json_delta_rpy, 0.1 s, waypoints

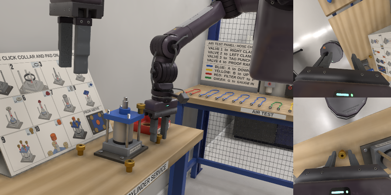R 432 -198 23, 0 0 -100, 24 97 0, 38. L 378 276 292, 0 0 -100, 88 -48 0, 62. Base. Camera 27 678 358, 45 -87 -21, -88 -48 8

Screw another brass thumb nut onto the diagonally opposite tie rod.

{"right": {"position": {"x": 0.0, "y": 0.1, "z": -0.1}, "rotation": {"roll": 0.0, "pitch": 0.1, "yaw": -0.7}, "grip": 0.00}, "left": {"position": {"x": 0.3, "y": 0.5, "z": -0.3}, "rotation": {"roll": 0.0, "pitch": 0.1, "yaw": 0.0}}, "base": {"forward": 0.1, "left": 0.1, "turn_left": 0.0}}
